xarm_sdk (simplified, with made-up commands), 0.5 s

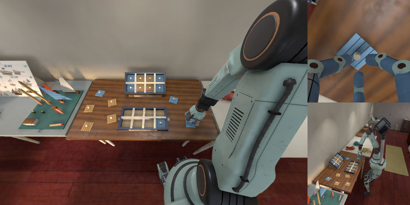R 283 -138 68, 1 1 -100, 99 -11 0, 26, tips 0 -21 146, 18 10 146, -18 11 146. Base. Camera 43 192 713, 56 -14 -82, -24 -97 0
arm.set_servo_cartesian([283.4, -138.2, 67.6, 179.7, -0.7, 83.6])
arm.set_gripper_position(158)
arm.move_thumb(0.0, -21.3, 146.5)
arm.move_index(18.0, 10.5, 146.2)
arm.move_middle(-18.4, 11.0, 146.2)
base.move(0.0, 0.0, 0.0)

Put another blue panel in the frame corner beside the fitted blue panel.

arm.set_servo_cartesian([281.9, -148.3, 60.7, 180.0, 0.0, 85.0])
arm.set_gripper_position(159)
arm.move_thumb(0.0, -21.7, 146.6)
arm.move_index(18.3, 10.8, 146.3)
arm.move_middle(-18.2, 11.0, 146.3)
